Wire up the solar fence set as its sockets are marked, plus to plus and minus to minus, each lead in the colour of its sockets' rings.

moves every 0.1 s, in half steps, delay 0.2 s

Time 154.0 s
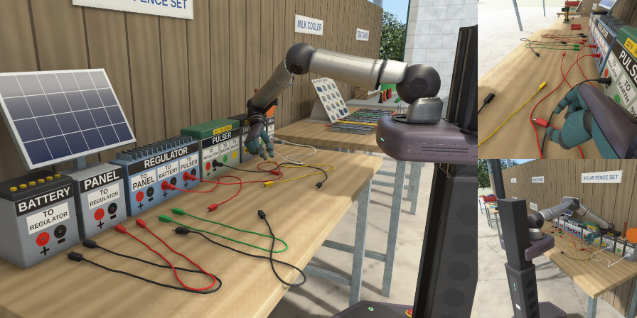C516 R531589579546581464438501422014t515526624i515567625m506544574r490540566l479539560e552503554

R531496491
hold
hold
hold
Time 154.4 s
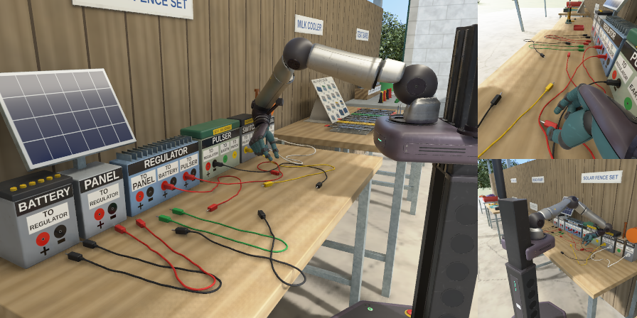C516 R536589575547581464438501421014t515526624i515567625m506544574r490540566l479539560e552499551

hold
R498516484501504502500
R493532472500506503500
R492554471500508503500
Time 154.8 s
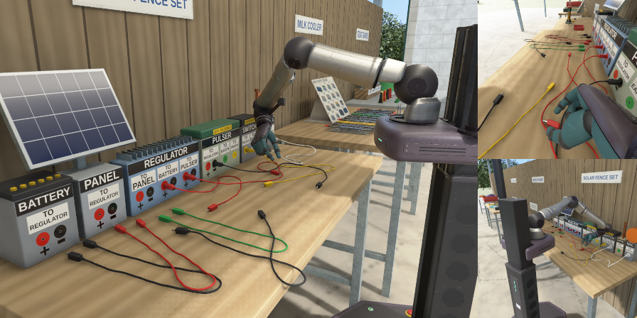C516 R537589576547581464438501421014t515526624i515567625m506544574r490540566l479539560e552498551

R494564482
R499558493501504502500
R502540499
hold
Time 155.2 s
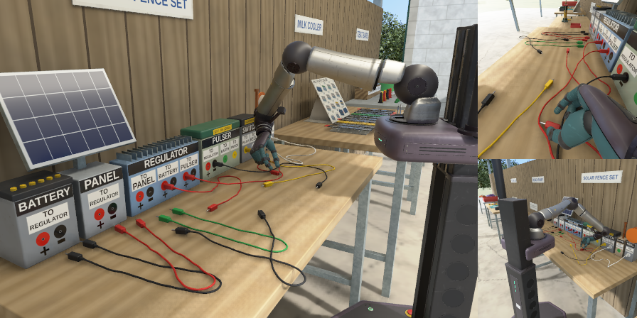C516 R535598571544581462435500424014t515526624i515567625m506544574r490540566l479539560e551502550

hold
R502500499
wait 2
R504500502t500505500i500496500
R505500503
Ri500496500
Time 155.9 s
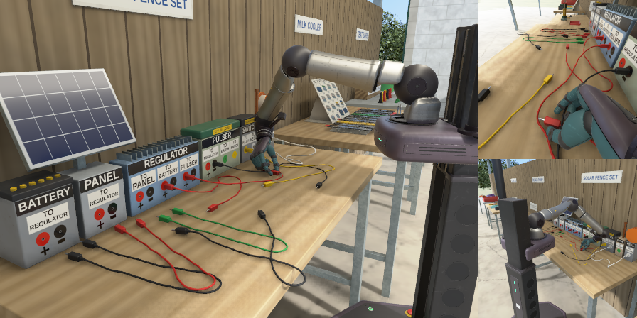C516 R535601571544582462435500424014t515526624i515567625m506544574r490540566l479539560e551505551

Rt499504500i500496500
Rt499504500i500496500
Rt499504500i500496500
Rt499505500i500496500
